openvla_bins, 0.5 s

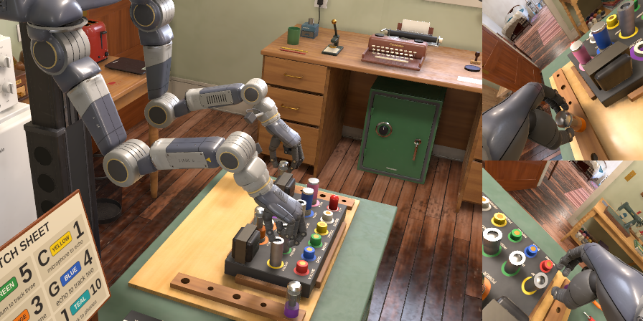R 91 174 1335, -6 88 46, 98 13 -12, 28, tips 15 26 124, 24 72 126, 6 67 126, -10 40 66, -21 39 59. L 125 15 1764, -6 88 46, -93 -22 30, 32, tips 15 -23 125, 24 -70 125, 6 -70 125, -10 -40 66, -22 -39 60. Base. Camera 1754, 6 -89 -46

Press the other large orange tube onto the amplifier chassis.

145 170 67 126 159 143 119 128 126 128 128 127 128 128 131 128 128 128 128 128 128 128 128 129 128 128 128 128 33 129 122 126 128 131 127 128 131 128 128 128 127 128 128 127 128 128 128
